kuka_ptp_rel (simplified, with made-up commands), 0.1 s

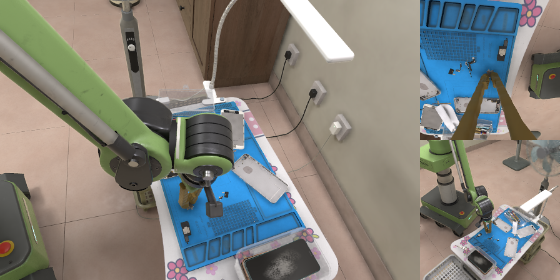R joints 31 62 151 8 94 56, 697 -357 20, -1 16 -99, -100 -5 0, 3. Torso joints 160. Camera 538 -599 620, 39 47 -79, 84 -54 9

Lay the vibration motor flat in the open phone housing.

PTP_REL {A1 -0.14, A2 -0.33, A3 -0.36, A4 -0.17, A5 0.26, A6 -1.59}
GRIP(0.0)
